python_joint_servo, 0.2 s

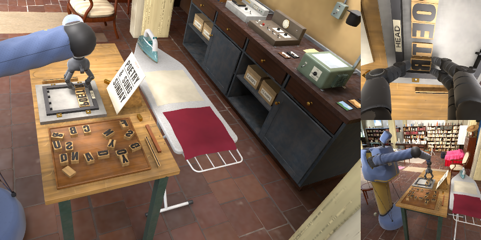R joints 105 1 -109 97 -68 13 4, 668 212 923, -1 3 -100, -100 -3 1, 46, tips 0 -35 176, 15 34 178, -15 33 178. Torso joints 678. Base. Camera 506 -1172 1917, 40 65 -64, 91 -38 18
arm.servo_j([1.831, 0.011, -1.898, 1.687, -1.186, 0.223, 0.078])
arm.gripper.move(0.046)
arm.move_thumb(0.000, -0.035, 0.176)
arm.move_index(0.015, 0.034, 0.178)
arm.move_middle(-0.015, 0.033, 0.178)
torso.move(0.678)
base.move(0.000, 0.000, 0.000)

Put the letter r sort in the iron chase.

arm.servo_j([1.820, 0.013, -1.905, 1.688, -1.180, 0.211, 0.077])
arm.gripper.move(0.032)
arm.move_thumb(0.000, -0.026, 0.174)
arm.move_index(0.015, 0.026, 0.176)
arm.move_middle(-0.015, 0.026, 0.177)
